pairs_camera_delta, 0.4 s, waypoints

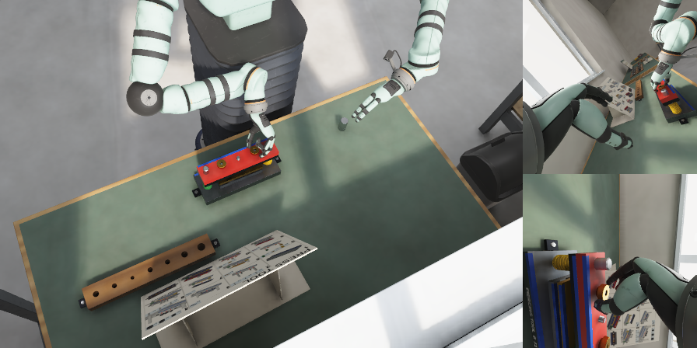R -16 -70 1267, -40 75 52, 77 59 -25, 20, tips 12 16 104, 13 62 105, 5 36 62. L 273 -167 1188, -51 58 64, 53 -38 76, 69, tips 13 2 105, 20 -80 105, 5 -81 105. Base. Camera 1229, 4 -45 -89

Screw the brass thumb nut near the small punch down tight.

R: position x=-1 y=+0 z=+1 rotation rx=+0.0 ry=+0.1 rz=+0.1 grip=-3 thumb thumb_x=+0 thumb_y=+3 thumb_z=+0 index index_x=+0 index_y=-3 index_z=+0 middle middle_x=+0 middle_y=+0 middle_z=-1 | L: position x=+0 y=+0 z=+0 grip=-1 thumb thumb_x=+0 thumb_y=+1 thumb_z=+0 index index_x=+0 index_y=-1 index_z=+0 middle middle_x=+0 middle_y=+0 middle_z=+0 | base forward=+0 left=+0 turn_left=+0.0
